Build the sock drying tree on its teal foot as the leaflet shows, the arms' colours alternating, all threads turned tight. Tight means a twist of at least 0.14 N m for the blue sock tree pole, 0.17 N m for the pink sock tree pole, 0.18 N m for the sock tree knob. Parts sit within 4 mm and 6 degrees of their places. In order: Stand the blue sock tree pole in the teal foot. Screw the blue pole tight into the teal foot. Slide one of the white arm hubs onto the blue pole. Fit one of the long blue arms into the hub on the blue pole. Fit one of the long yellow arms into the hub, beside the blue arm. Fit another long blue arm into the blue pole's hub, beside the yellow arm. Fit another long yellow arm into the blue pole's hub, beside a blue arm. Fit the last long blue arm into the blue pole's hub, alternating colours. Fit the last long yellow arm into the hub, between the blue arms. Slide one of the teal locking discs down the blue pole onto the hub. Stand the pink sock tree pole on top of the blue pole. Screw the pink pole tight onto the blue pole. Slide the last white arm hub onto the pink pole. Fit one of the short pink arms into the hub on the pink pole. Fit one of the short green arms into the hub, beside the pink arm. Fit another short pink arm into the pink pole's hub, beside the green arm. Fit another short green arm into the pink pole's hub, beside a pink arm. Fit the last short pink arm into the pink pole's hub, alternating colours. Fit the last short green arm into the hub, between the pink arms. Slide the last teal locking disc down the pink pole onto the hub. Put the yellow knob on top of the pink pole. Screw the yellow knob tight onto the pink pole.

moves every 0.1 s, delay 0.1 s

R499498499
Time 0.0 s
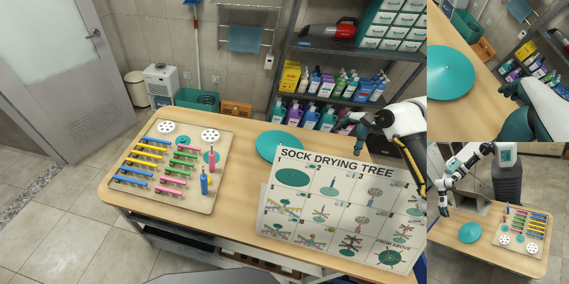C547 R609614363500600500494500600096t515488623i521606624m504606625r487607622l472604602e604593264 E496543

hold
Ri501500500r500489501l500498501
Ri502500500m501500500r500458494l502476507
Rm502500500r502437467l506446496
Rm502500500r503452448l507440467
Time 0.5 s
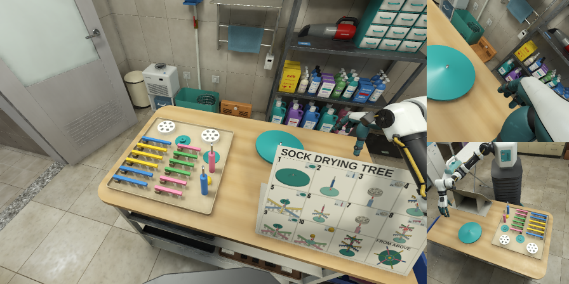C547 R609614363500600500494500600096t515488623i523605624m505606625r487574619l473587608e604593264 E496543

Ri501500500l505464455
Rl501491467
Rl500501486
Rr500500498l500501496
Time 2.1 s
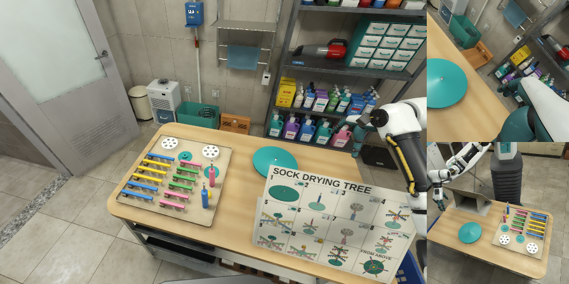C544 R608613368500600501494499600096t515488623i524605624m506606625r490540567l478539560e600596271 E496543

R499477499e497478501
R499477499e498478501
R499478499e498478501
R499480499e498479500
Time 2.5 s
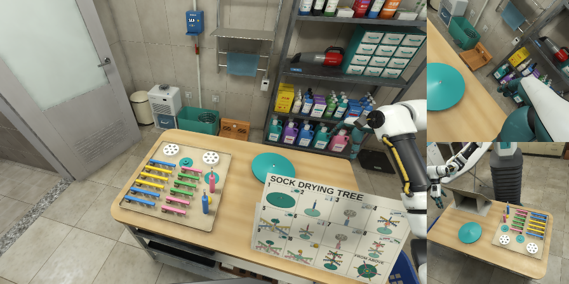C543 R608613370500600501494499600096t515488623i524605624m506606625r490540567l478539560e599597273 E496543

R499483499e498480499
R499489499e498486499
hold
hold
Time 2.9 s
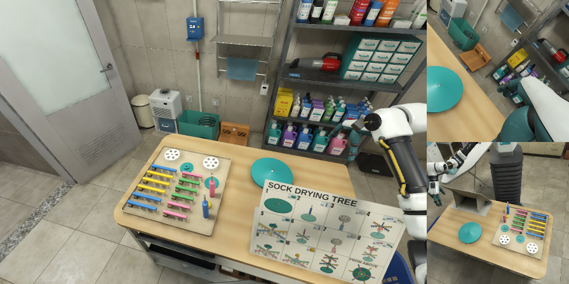C543 R608616371500600501494499600096t515488623i524605624m506606625r490540567l478539560e598598273 E496543

R499499499
hold
hold
E497500
E479499
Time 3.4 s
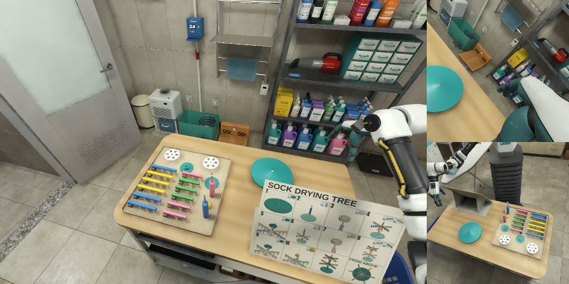C543 R608616371500600501494499600096t515488623i524605624m506606625r490540567l478539560e598597273 E496543

E449498
E421496
E408496
E418496
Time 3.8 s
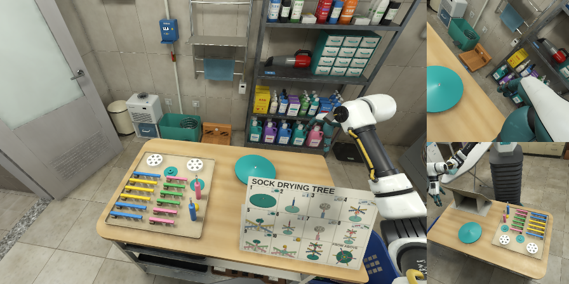C543 R584616387500600501478499598096t515488623i524605624m506606625r490540567l478539560e590597289 E487543

E446497
hold
hold
hold
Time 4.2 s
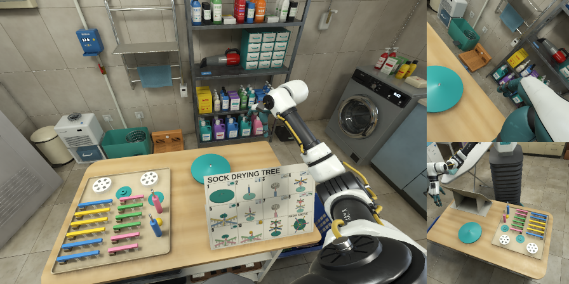C542 R538616406499600500452499588096t515488623i524605624m506606625r490540567l478539560e571598314 E471542

hold
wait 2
B500500501
B498498508
B496496520
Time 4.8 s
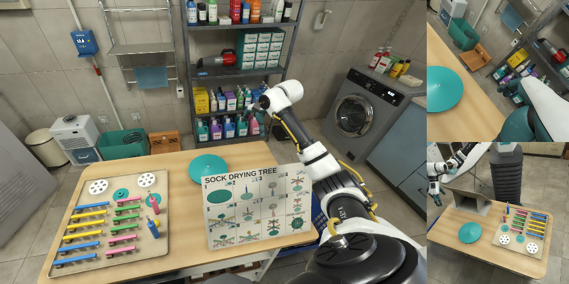C542 R536616407499600501451499587096t515488623i524605624m506606625r490540567l478539560e570598314 E470542

B493493533
B491491545
B489488557
R500498498500500499500 B488486565
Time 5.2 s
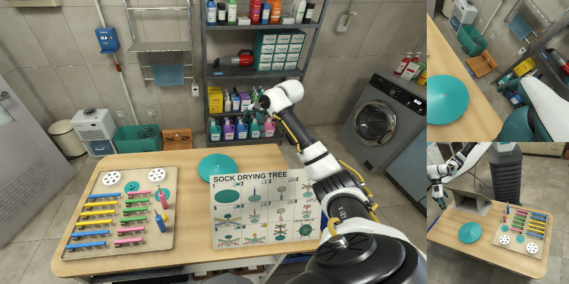C542 R536616407499600500451499587096t515488623i524605624m506606625r490540567l478539560e571597315 E470542

B486485572
R499498499 B486485575
B485484577
B485484577
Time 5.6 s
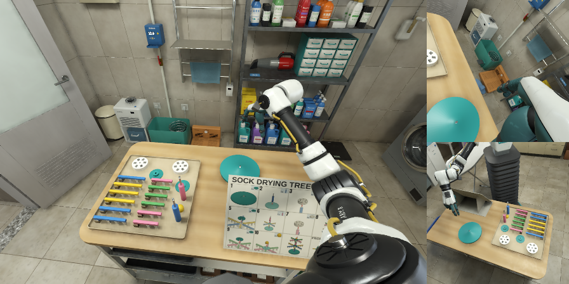C542 R536616407500600500451500587096t515488623i524605624m506606625r490540567l478539560e570598315 E470542

B486485572
B488486566
B489487559
B491490547
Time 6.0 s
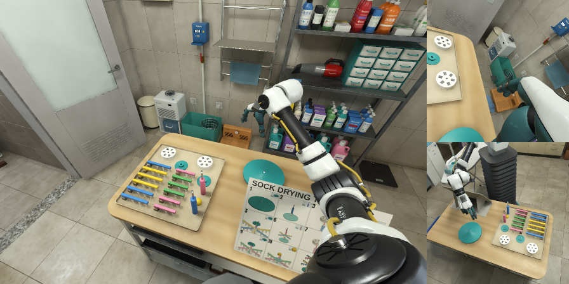C542 R536616407500600500451500587096t515488623i524605624m506606625r490540567l478539560e570598314 E470542

B493493536
B495496523
B498498510
hold
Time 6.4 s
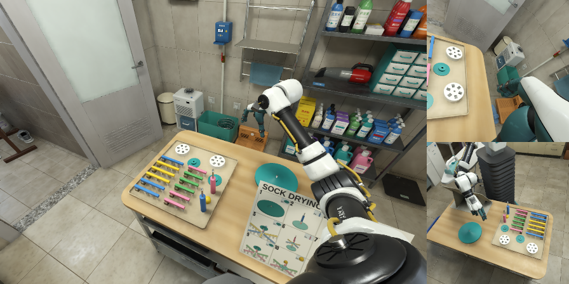C542 R536616406500600500451500587096t515488623i524605624m506606625r490540567l478539560e569598314 E470542

hold
hold
hold
hold
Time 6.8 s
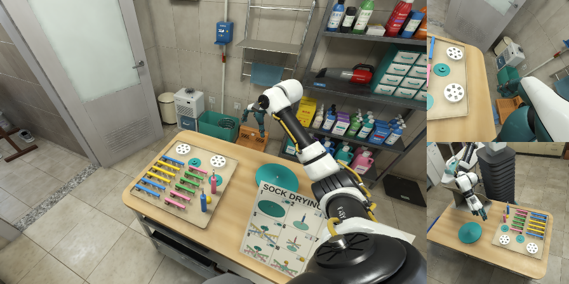C542 R536616407500600500451500587096t515488623i524605624m506606625r490540567l478539560e570598315 E470542

hold
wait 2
R495500496500498500500
R484504490499494499500
R469511480498488499500
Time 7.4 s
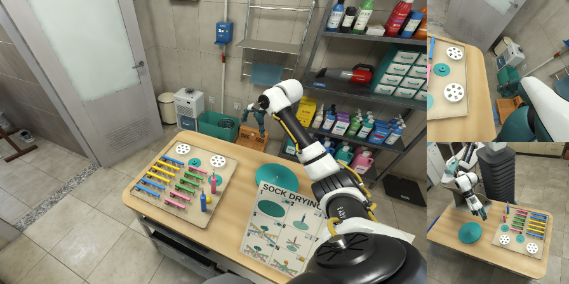C542 R536616406500600500450500587096t515488623i524605624m506606625r490540567l478539560e570598315 E470542

R453515469497482499500
R442517458496477499500
R434516450497473499500
R433514444498471500500
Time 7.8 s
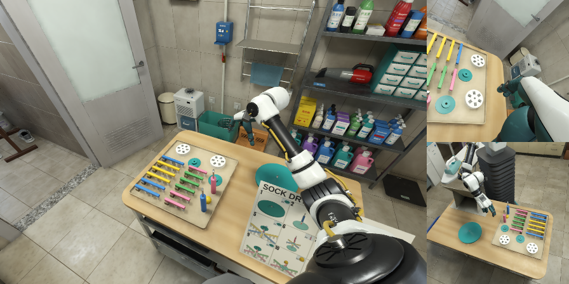C542 R520622396502600497433504574096t515488623i524605624m506606625r490540567l478539560e562605313 E470542

R436509440499469501500
R442504439500470502500
R451499444501473502500
R461497451501477503500
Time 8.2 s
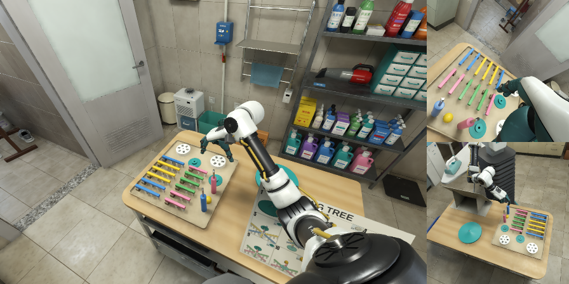C542 R496627375503600497410504543096t515488623i524605624m506606625r490540567l478539560e548617307 E470542

R471496462501481503500
R481496474501487502500
R490497486
R496498494500498500500
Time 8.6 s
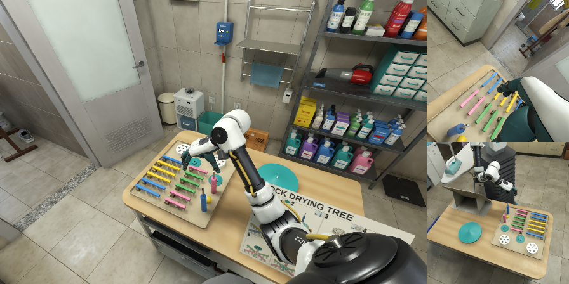C542 R484626360500600500402500518096t515488623i524605624m506606625r490540567l478539560e538623301 E470542

hold
hold
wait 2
R499497499
R499497498
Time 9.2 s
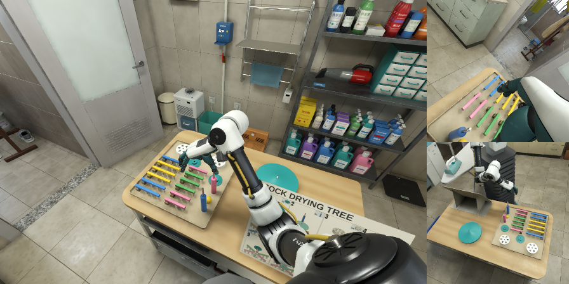C542 R483626359500600500401500516096t515488623i524605624m506606625r490540567l478539560e537623301 E470542

R499497498
hold
hold
R499492499t500510501i500486501m500489500
R499486499t500512501i500485501m500488500
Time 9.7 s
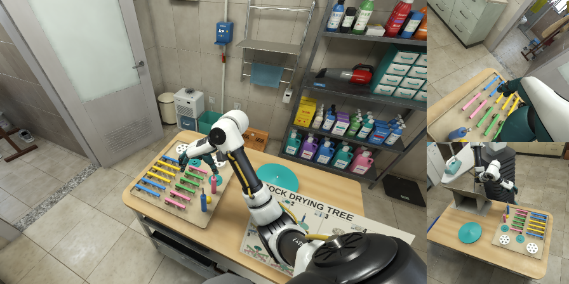C542 R483625358500600500401500516096t515488623i524604625m506606625r490540567l478539560e536623301 E470542

R502491499t500513501i500488500m500488500
R504503498500501500500t500512500i500489500m500488500
R506520497t500512500i500488500m500488500
R505528497501501501500t500512500i500488500m500488500
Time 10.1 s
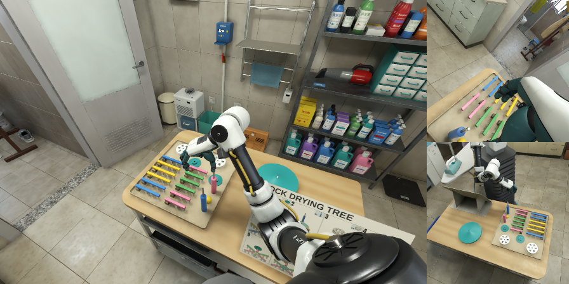C542 R483623358500600500401500517070t515504625i524587625m506590625r490540567l478539560e538622302 E470542

R504523498501501500500t500511500i500495500m500488500
Rt500509500i500495500m500495500
Rt500502500i500496500m500495500
R499498499500500500500t500503500
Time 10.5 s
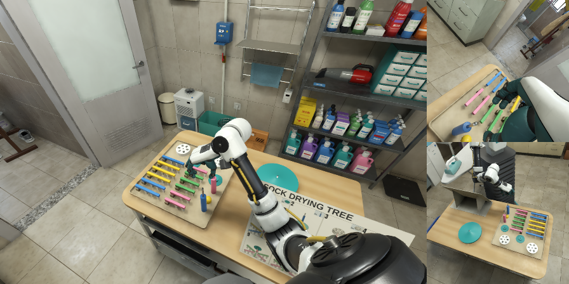C542 R485632358500600500402500518044t515518625i524576626m506576625r490540567l478539560e541625297 E470542

Rt500504499i500498499m500496499r500500499
R499499499t500502500i500500499m500499500
R498507499i500501500
R497522500
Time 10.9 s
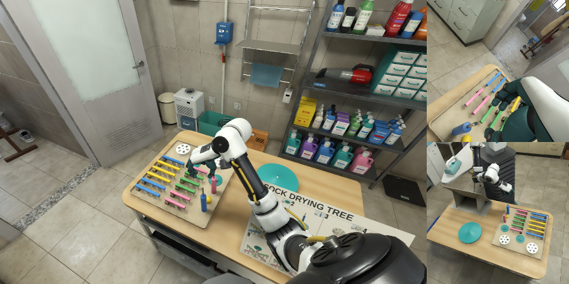C542 R485631358500600500402500518036t515521624i524573625m506573625r490540566l478539560e541625297 E470542

R497533501
R498534501
R499524500500500500500
R499511499
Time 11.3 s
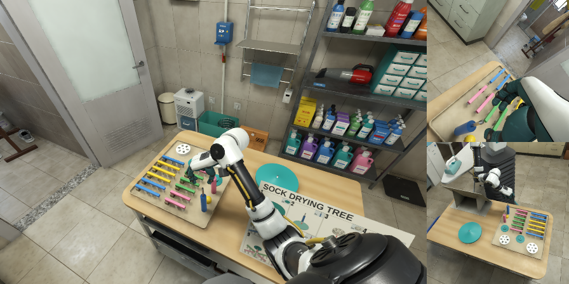C542 R484642359500600500402500518038t515520625i524574625m506573625r490540566l478539560e540627293 E470542

hold
hold
hold
R499507499
R499518499
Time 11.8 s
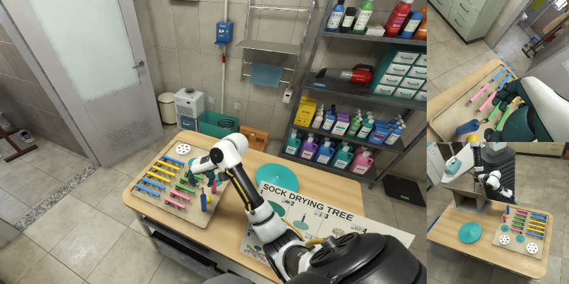C542 R484645359500600500402500518038t515520625i524574625m506573625r490540566l478539560e540628291 E470542

R500532498
R500539498
R500541498
R500535499
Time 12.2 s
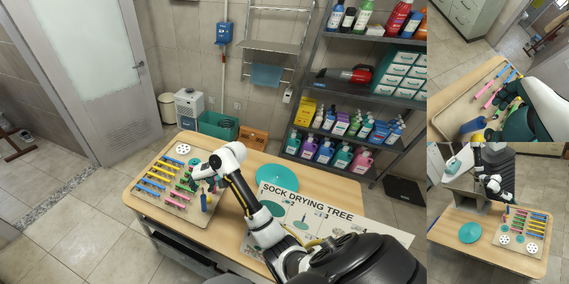C542 R484656358500600500402500518038t515520625i524574625m506573625r490540566l478539560e539630287 E470542

R500524499
R499515499
R499505499
hold
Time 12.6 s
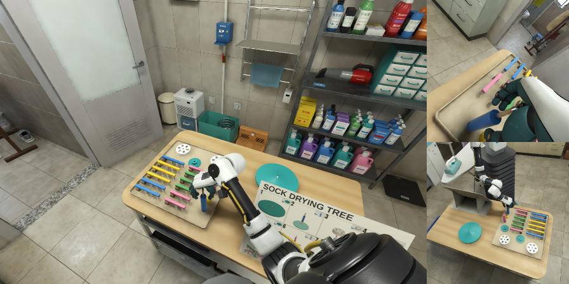C542 R484667358500600500402500518038t515520625i524574625m506573625r490540566l478539560e538631284 E470542

hold
hold
Rt500505500i500495500m500495500
hold
Rt500505500i500495500m500495500
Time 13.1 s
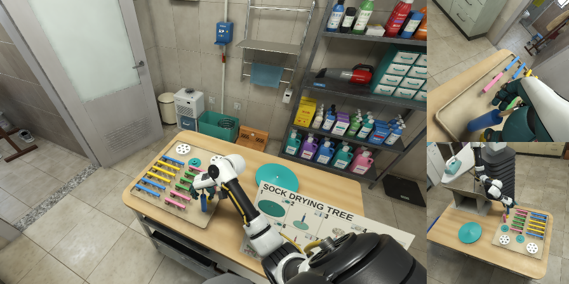C542 R484668358500600500402500518036t515521625i524573625m506572625r490540566l478539560e538631284 E470542

Rt500505500i500495500m500495500
Rt500504500i500496500m500495500
Rt500505500i500495500m500495500
Rt500505500i500495500m500495500
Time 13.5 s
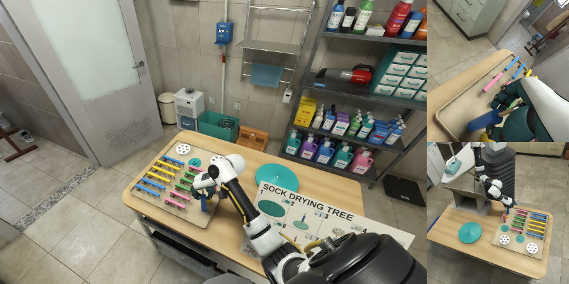C542 R484668358500600500402500518022t515528625i524566625m506565626r490540566l478539560e538631284 E470542

Rt500500499i500495500m500499500
Rt500506498i500498499m500497498
Rt501515496i499496498m500494497r500501498l501500498
Rt502521493i498493497m500492496r500500497
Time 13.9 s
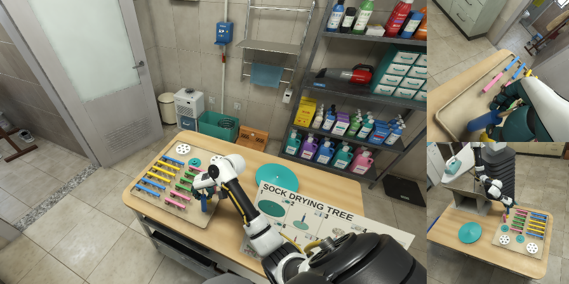C542 R484668358500600500402500518020t515528624i524562626m506563626r490540566l478539560e538631284 E470542

Rt502519494m500491497r500500497l501500497
Ri499491497m500490496r500500497
Rt501518494r500500497l501500498
Rt501519494m499490496r500500497l500500498
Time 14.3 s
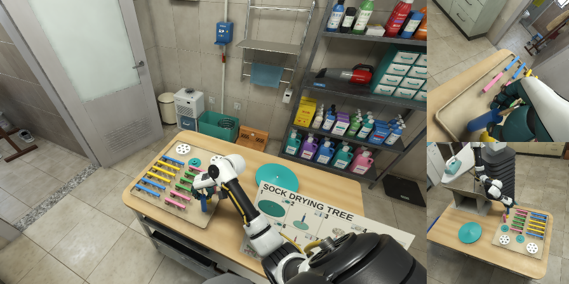C542 R484668358500600500402500518017t516531624i524563625m507563625r490540562l479539557e538631284 E470542

Rr500500497l500500498
Ri498491497l500500498
Rt502520493i498490497m500489495r500501498l500501498
Rl500501498
hold
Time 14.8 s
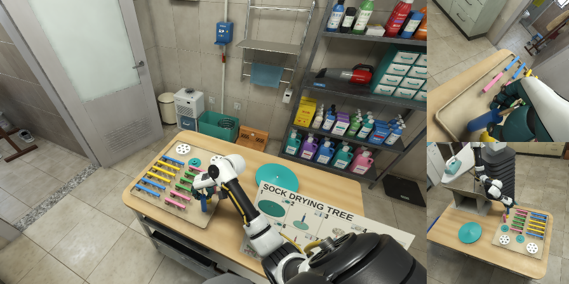C542 R484668358500600500402500518017t515531624i524563625m506562625r491540558l479540553e538631284 E470542

R499496499r499501499l500501499
R499491499
R500480500
R503467501500501500500r500501499l500501499
R514464506500502500500
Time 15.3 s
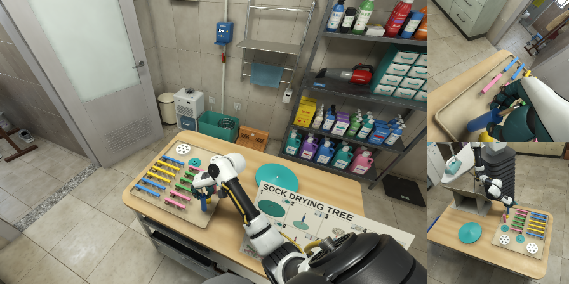C542 R485665358500600500402500518017t515531624i524563625m506562625r490541557l478541552e538631285 E470542

R532474514500504500500
R547486520500506500500
R554492523500508500500
R554493523500508500500
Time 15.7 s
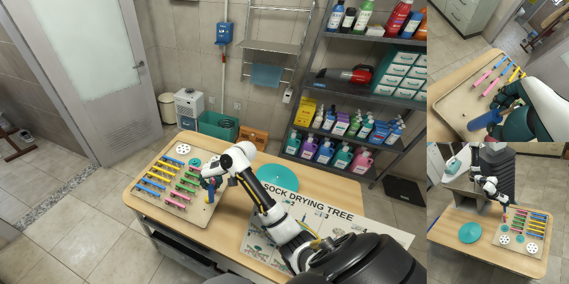C542 R498655364500600500403500524017t515531624i524563625m506562625r490542556l478542551e559623292 E470542

R553493523500508500500
R552493522500507500500
R552493523500507500500
R553493524500508500500
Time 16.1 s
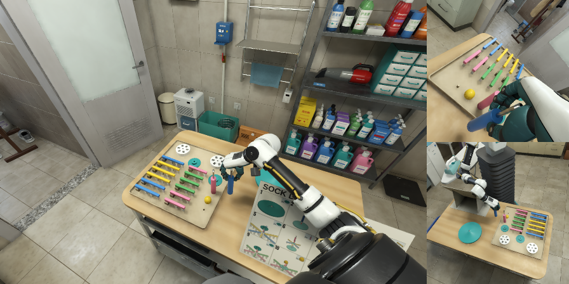C542 R518653373500600500406500534017t515531624i524563625m506562625r490542556l478542551e579607296 E470542

R553493523500508500500
R553493523500508500500
R553493523500507500500
R553492523501507499500
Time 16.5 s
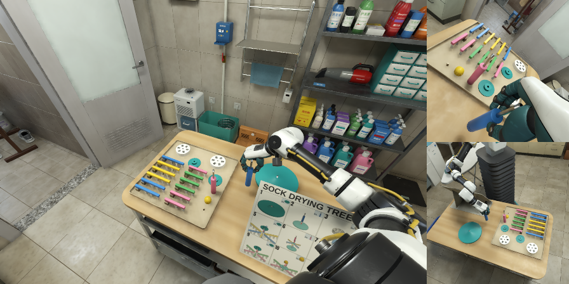C542 R539651382499600499410500543017t515531624i524563625m506562625r490542556l478542551e589593299 E470542

R553492523501508499500
R553493523500508499500
R552493523500508500500
R547493521500506500500
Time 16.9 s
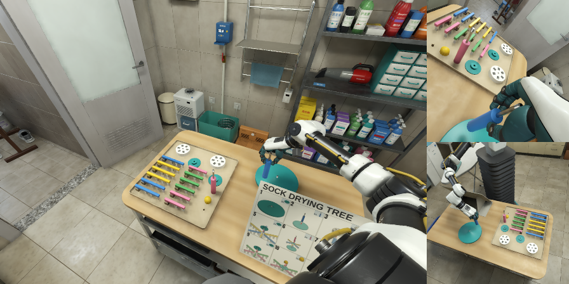C542 R557649390500600500414500551017t515531624i524563625m506562625r490542556l478542551e591587302 E470542

R538494516500505499500
R524496510500503499500
hold
hold
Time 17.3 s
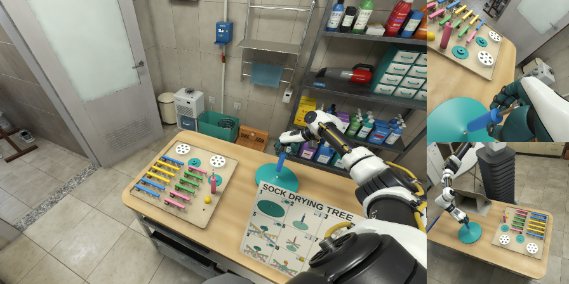C542 R573647397500600500418500557017t515531624i524563625m506562625r490542556l478542551e587587307 E470542

hold
hold
hold
R502508497501501501500
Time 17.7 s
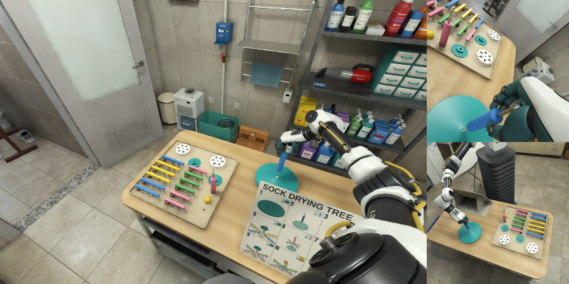C542 R573647397500600500418500557017t515531624i524563625m506562625r490542556l478542551e587587307 E470542

R504518497501501502500
R504523497
R500518498
R499510498
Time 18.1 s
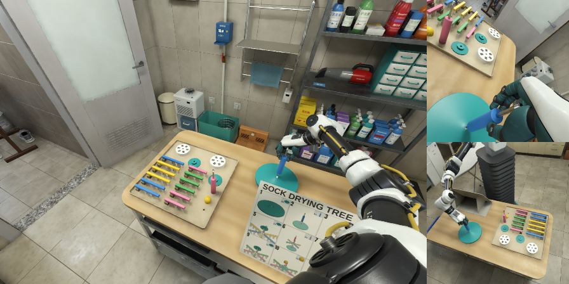C542 R575653397498600500419498558017t515531624i524563625m506562625r490542556l478542551e585589307 E470542

hold
hold
hold
hold
hold
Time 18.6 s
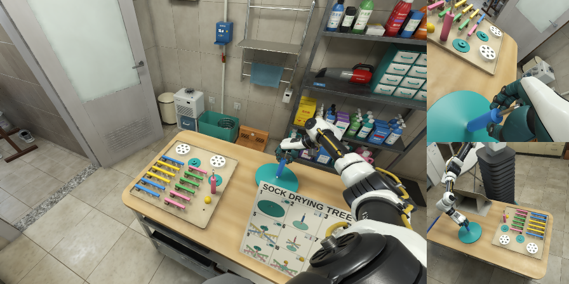C542 R575657397498600501419498558017t515531624i524563625m506562625r490542556l478542551e583591307 E470542

Rt503520494r500501500
hold
R499497498
hold
hold
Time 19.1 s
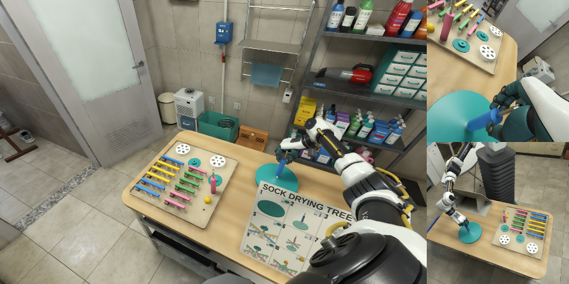C542 R575656396498600501419498558017t516531624i524563625m506562625r490543556l478542551e583591307 E470542

hold
R499502498
R499506498
R498509498
R498509499
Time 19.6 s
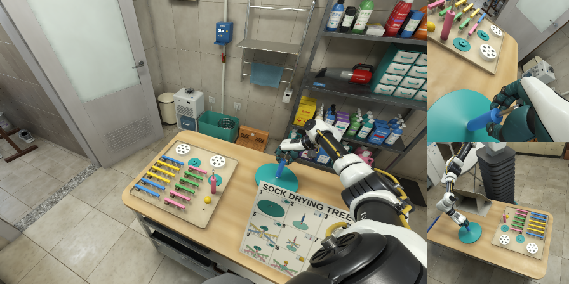C542 R575658396498600501419498558017t516531624i524563625m506562625r490543556l478542551e583592307 E470542

R499505499
hold
hold
R501500498500513500500
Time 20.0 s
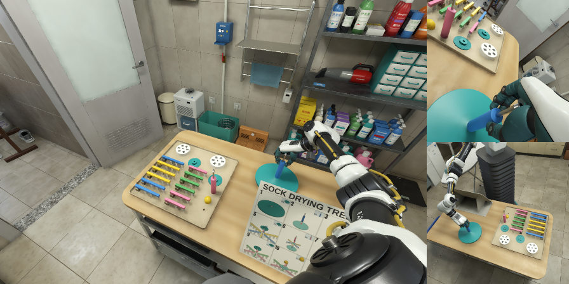C542 R575660397498600501419498558017t516531624i524563625m506562625r490543556l478542551e581593309 E470542

R501500498500525500500
R501500497500533500500
R500500498500533500500
R500500498500532500500t500520493i497488496m499490496
